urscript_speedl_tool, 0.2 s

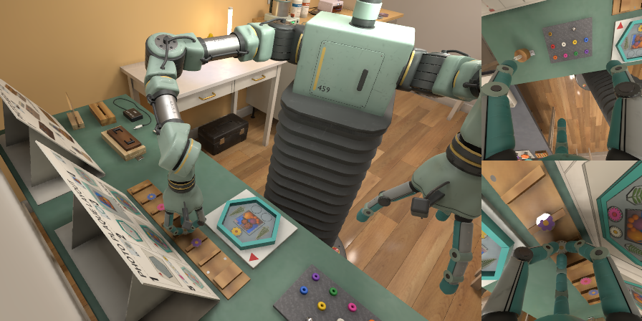R -96 624 487, 0 100 0, -96 0 27, 13, tips 0 -14 147, 14 8 147, -12 7 147. L 306 363 288, 0 100 0, -90 0 43, 142, tips 0 82 147, 71 -41 147, -71 -41 147. Base. Camera 654, 5 63 78, 100 -8 0

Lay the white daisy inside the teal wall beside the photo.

speedl(in_tool([-0.012, -0.015, -0.064, 0.00, 0.00, 0.00]), a=5) # right
rq_move(255) # right
set_thumb([0.000, 0.000, 0.000]) # right
set_index([0.000, 0.000, 0.000]) # right
set_middle([0.000, 0.000, 0.000]) # right
speedl(in_tool([0.000, 0.000, 0.000, 0.00, 0.00, 0.00]), a=5) # left
rq_move(0) # left
set_thumb([0.000, 0.000, 0.000]) # left
set_index([0.000, 0.000, 0.000]) # left
set_middle([0.000, 0.000, 0.000]) # left
set_base([0.000, 0.000, 0.00])
